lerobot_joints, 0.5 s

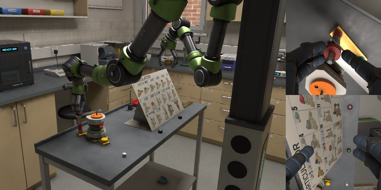R joints 32 4 134 22 -102 157, 426 -392 333, 0 0 -100, -100 -3 0, 61, tips 0 -40 146, 12 39 147, -12 38 147. L joints -10 31 60 29 -74 119, 660 78 137, -5 11 -99, 38 -92 -12, 24, tips 0 21 146, 12 -20 147, -12 -19 147. Torso joints 837. Base. Camera -249 917 590, 52 -81 -29, -84 -54 2
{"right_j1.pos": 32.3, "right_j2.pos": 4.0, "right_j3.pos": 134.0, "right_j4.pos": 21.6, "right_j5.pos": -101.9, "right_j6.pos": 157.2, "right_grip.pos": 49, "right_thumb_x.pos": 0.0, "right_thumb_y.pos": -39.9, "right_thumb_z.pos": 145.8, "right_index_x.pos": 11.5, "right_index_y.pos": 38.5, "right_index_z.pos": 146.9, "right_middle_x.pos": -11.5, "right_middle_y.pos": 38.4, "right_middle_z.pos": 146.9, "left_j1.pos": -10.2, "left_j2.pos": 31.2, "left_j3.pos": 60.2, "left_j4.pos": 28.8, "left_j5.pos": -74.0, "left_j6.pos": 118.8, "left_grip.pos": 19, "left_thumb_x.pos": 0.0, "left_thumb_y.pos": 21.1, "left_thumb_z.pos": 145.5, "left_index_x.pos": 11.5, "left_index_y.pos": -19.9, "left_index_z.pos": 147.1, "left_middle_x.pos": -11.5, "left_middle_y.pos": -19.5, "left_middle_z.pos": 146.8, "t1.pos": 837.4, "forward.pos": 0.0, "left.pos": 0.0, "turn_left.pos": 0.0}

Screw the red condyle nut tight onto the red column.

{"right_j1.pos": 32.3, "right_j2.pos": 4.0, "right_j3.pos": 134.0, "right_j4.pos": 21.6, "right_j5.pos": -101.9, "right_j6.pos": 157.2, "right_grip.pos": 49, "right_thumb_x.pos": 0.0, "right_thumb_y.pos": -40.2, "right_thumb_z.pos": 145.8, "right_index_x.pos": 11.5, "right_index_y.pos": 38.9, "right_index_z.pos": 146.9, "right_middle_x.pos": -11.5, "right_middle_y.pos": 38.8, "right_middle_z.pos": 146.9, "left_j1.pos": -10.1, "left_j2.pos": 40.3, "left_j3.pos": 44.5, "left_j4.pos": 30.1, "left_j5.pos": -98.1, "left_j6.pos": 67.2, "left_grip.pos": 3, "left_thumb_x.pos": 0.0, "left_thumb_y.pos": 13.7, "left_thumb_z.pos": 142.8, "left_index_x.pos": 11.5, "left_index_y.pos": -13.2, "left_index_z.pos": 144.5, "left_middle_x.pos": -11.5, "left_middle_y.pos": -13.9, "left_middle_z.pos": 145.0, "t1.pos": 837.4, "forward.pos": 0.0, "left.pos": -0.1, "turn_left.pos": 0.0}
